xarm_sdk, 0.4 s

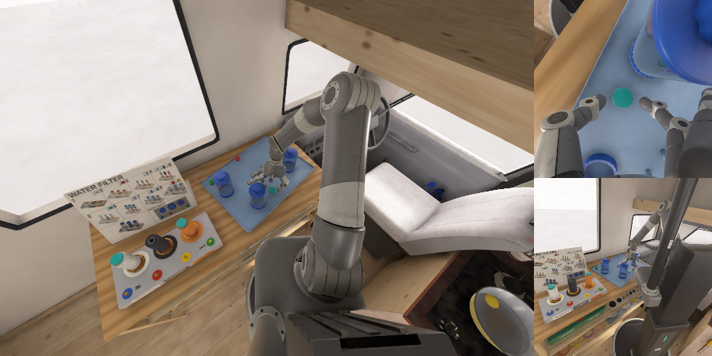R 502 101 57, -20 7 -98, 34 94 0, 56, tips 0 -41 176, 30 125 157, 0 38 178, -30 124 157. Base. Camera 10 154 897, 55 -2 -84, -5 -100 0
arm.set_servo_cartesian([502.5, 100.6, 57.3, -180.0, -12.3, 160.3])
arm.set_gripper_position(312)
arm.move_thumb(0.0, -40.9, 175.6)
arm.move_index(30.3, 124.6, 157.1)
arm.move_middle(0.0, 38.2, 178.1)
arm.move_ring(-30.3, 124.1, 157.1)
base.move(0.0, 0.0, 0.0)

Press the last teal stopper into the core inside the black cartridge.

arm.set_servo_cartesian([502.3, 101.0, 35.2, -180.0, -12.2, 160.3])
arm.set_gripper_position(236)
arm.move_thumb(0.0, -33.6, 175.7)
arm.move_index(30.3, 124.1, 157.9)
arm.move_middle(0.0, 30.4, 178.1)
arm.move_ring(-30.3, 124.4, 156.8)
